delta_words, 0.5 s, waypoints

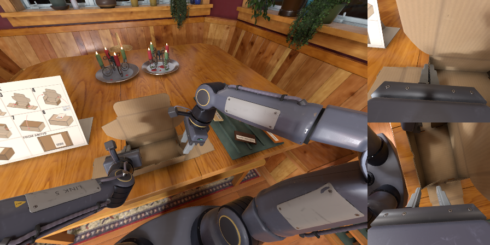R 6 425 293, -31 95 -5, -16 0 99, 40. L -229 473 309, -27 48 83, 95 0 31, 2. Base. Head -17 46. Camera 1298, 0 72 69, 100 0 0

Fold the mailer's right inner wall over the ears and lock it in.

R right 79 down 9 away 74 tipnear 3 cw 52 tipright 3 close 40 L left 1 down 9 near 1 tipnear 1 close 2 B500500500 E501500
